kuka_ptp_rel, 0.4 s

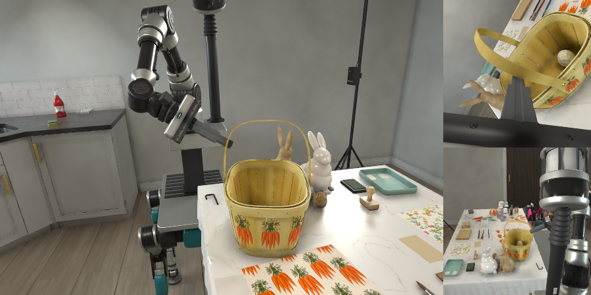R joints 21 31 8 102 64 66 -67, 563 97 240, 24 83 -51, 36 -56 -75, 0. Torso joints 288. Camera 1286 -13 489, -93 12 -34, 14 99 -5

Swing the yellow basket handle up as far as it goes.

PTP_REL {A1 -0.23, A2 1.94, A3 -0.19, A4 -3.99, A5 -0.92, A6 0.87, A7 2.00}
